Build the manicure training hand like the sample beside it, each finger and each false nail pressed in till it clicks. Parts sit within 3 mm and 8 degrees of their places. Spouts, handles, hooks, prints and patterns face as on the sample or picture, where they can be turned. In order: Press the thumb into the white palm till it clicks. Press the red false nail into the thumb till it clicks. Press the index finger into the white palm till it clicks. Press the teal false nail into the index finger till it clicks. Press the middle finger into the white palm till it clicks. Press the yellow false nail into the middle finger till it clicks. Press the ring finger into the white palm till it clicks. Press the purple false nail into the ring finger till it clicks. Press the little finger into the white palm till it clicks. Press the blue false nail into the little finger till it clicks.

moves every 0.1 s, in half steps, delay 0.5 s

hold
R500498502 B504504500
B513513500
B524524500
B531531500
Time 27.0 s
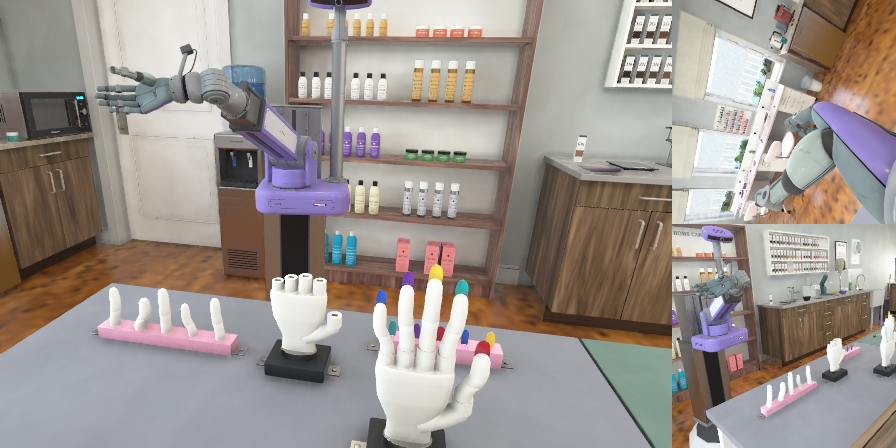C518 R371498489429483432432540561093t515490622i521603619m504605623r487605619l472601598e433509526

B531531499
B523523499
B512512500
hold
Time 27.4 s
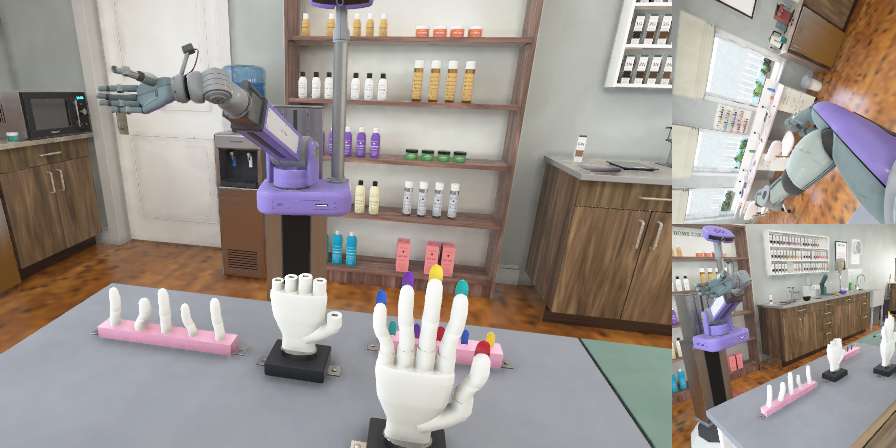C518 R376498484429483432432540561093t515490622i521603619m504605623r487605619l472602598e438509521

hold
R498500500
hold
hold
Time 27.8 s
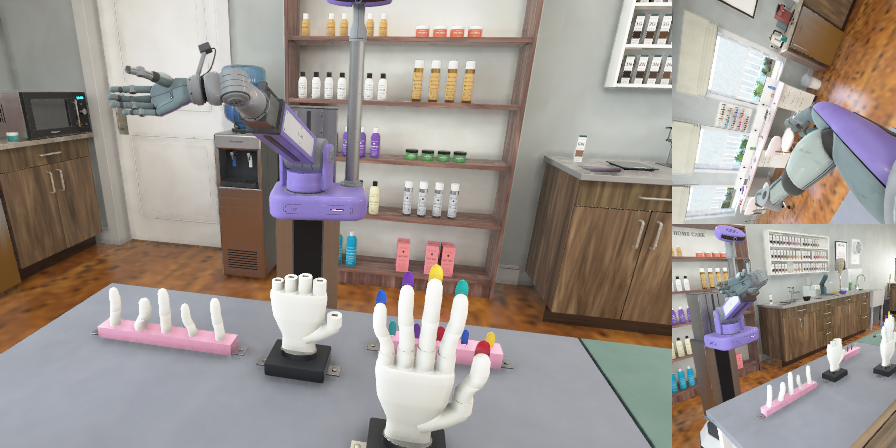C518 R387498473429483432432540561093t515490622i521603619m504605623r487605619l472601598e448509512

hold
hold
Ri499500500m500497500
Ri498500500m500484501r500487503l500496502
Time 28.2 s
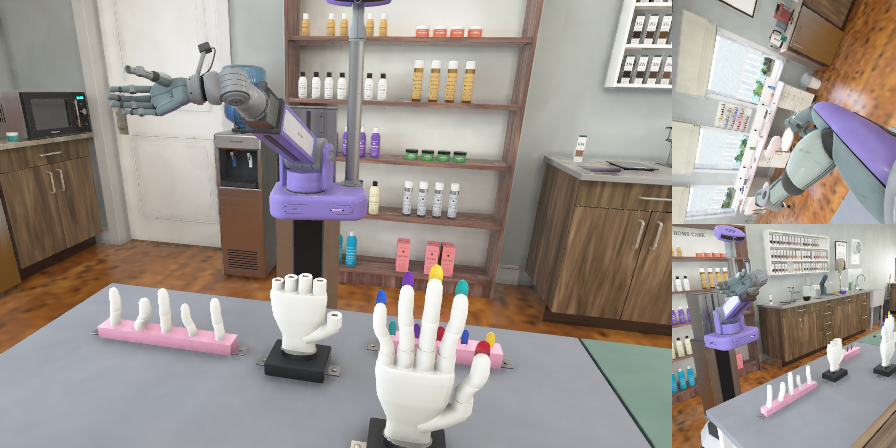C518 R387498474429483432432540561093t515490622i521603619m504605623r487605619l472602598e448509512

Ri496500500m500453490r500461499l501477507
Ri495500500m501443474r502436478l506450499
Rm503452465r503444462l509442479
Rr503467462l508456468
Rr501488477l505480475
Rm500497495r501497491l502495490
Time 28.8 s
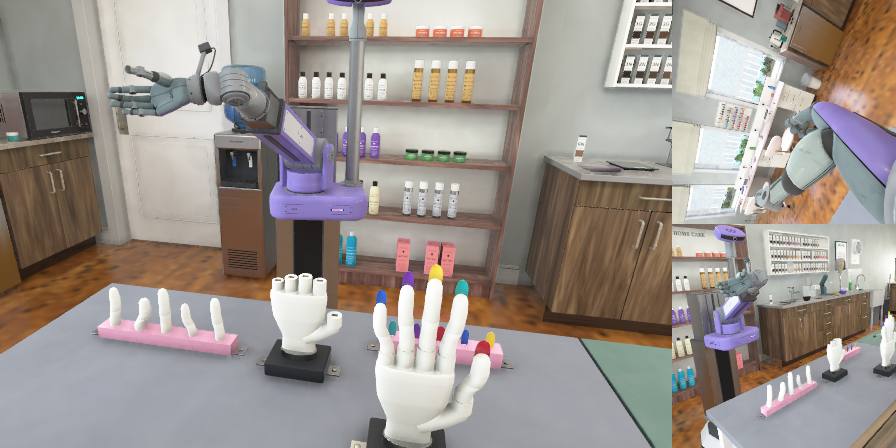C518 R387498474429483432432540561089t515490622i519603619m504585623r487590622l472595602e448509512

Rt500501500i500499500r501499496l502498494
R504508498502498502500t500505500i500496501
R509518493507494505500t500508500i500493502l502499496
R517530486515488512500t500510500i500491503
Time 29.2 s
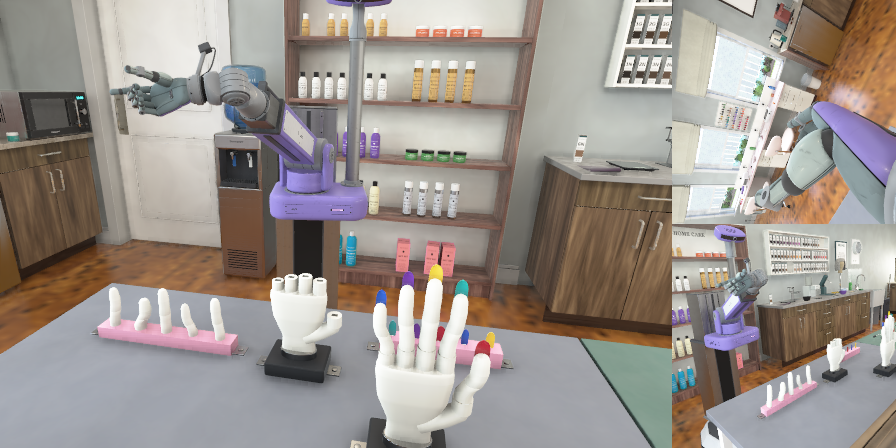C518 R387498474429483432432540561065t515490622i516603619m506538590r490534585l480536580e448509512

R522540482520484516500t500510499i500491502
R524544475524482518500t500510494i500490495
R523542471526480519500t500511488i500489489
R519534466526480521500t500509487i500489484
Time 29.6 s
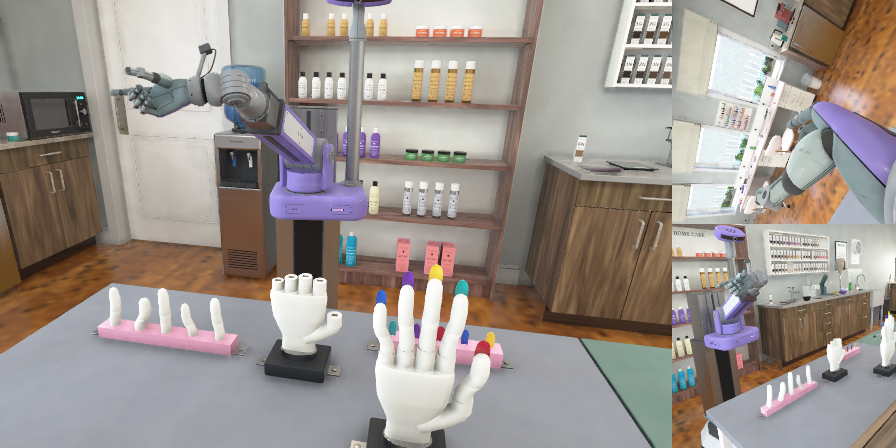C518 R388500473430483430430538560058t515495622i516599620m506536587r492532579l481532572e449511512

R514532460526480521500t501510490i501490488
R510530457526478521500t501510493i501490494
R510528459526478521500t502510495i501497498
R510526461526480519500t501504498i501497500
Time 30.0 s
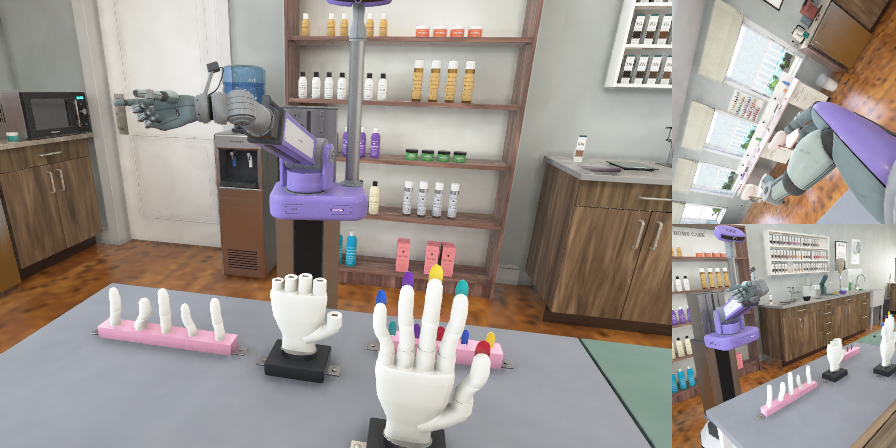C518 R393508468441487420419519556037t515508616i515586617m506536587r492532579l482532571e451521514

R508526463526480519500t500501500i500498499
R506528465526480519500t500505499i501491497m500499498r500499497l501500498
R507528469526478521500t500502499i500498500m500501500r500500499l501500500
R509528471526478521500t500503499i500497500m500500499r500500499
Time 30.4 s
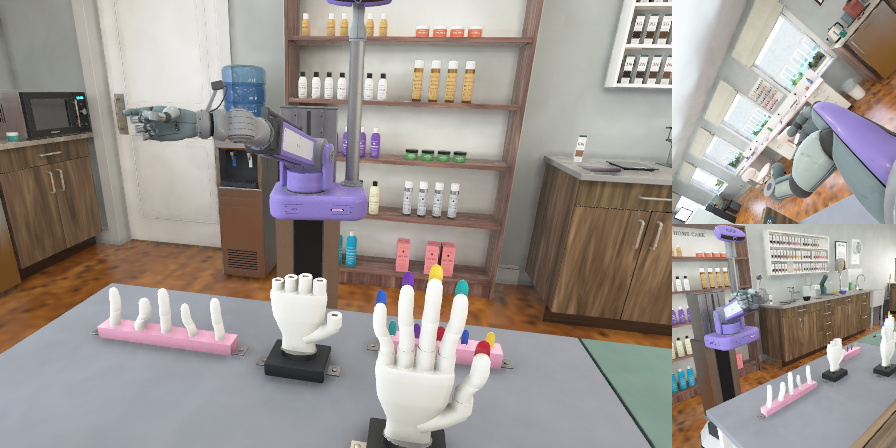C518 R395514460453493412412499547021t516519606i517575606m506536587r492532579l482532571e450527514

R509526475526480521500t500499500i500502501m500501501r500500501l500500501
R508526477526480519500
R510526477526480519500
R508526481526480519500
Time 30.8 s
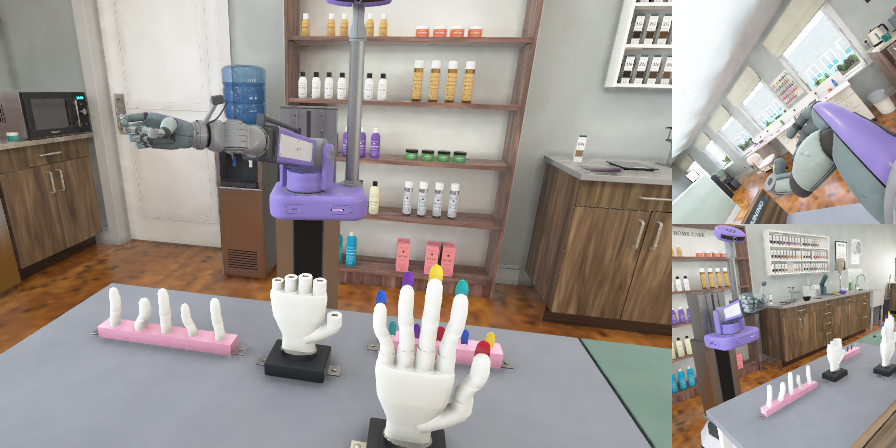C518 R398521451468506405408476530012t517525604i517569604m506536586r492531577l482532570e446533514

R510528483528478521500
R511528487526478521500
R513528489526480521500
R513528491526480519500
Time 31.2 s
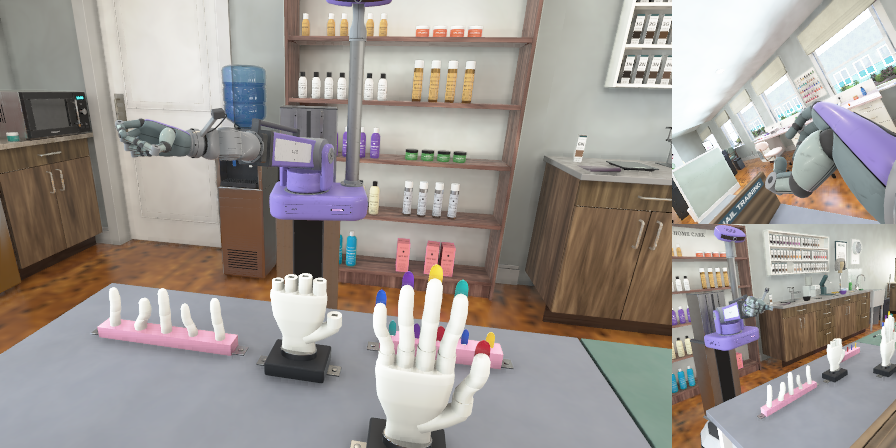C518 R400527445480520404409459511014t517524604i518571605m506536587r492531578l482532570e443536515

R515530492526480519500
R517530494526480521500
R522530496526482521500
R520520496518488516500
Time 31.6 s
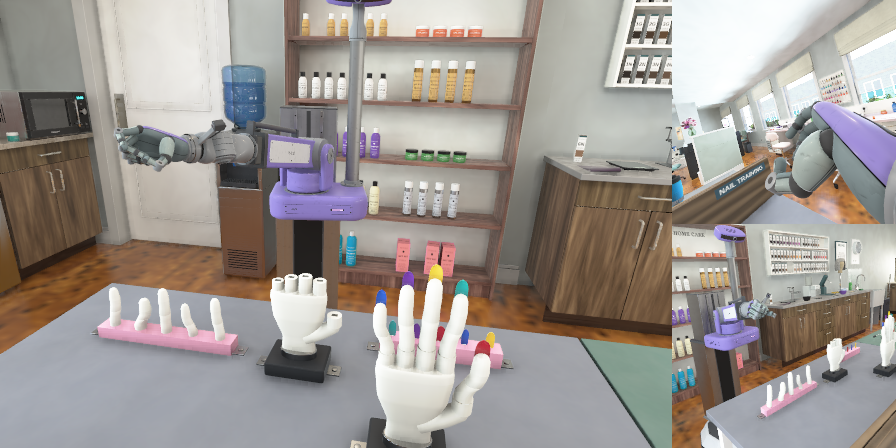C518 R403533442489534407416447491015t517524604i518571605m506536587r492531578l482532570e440538516

hold
hold
hold
hold
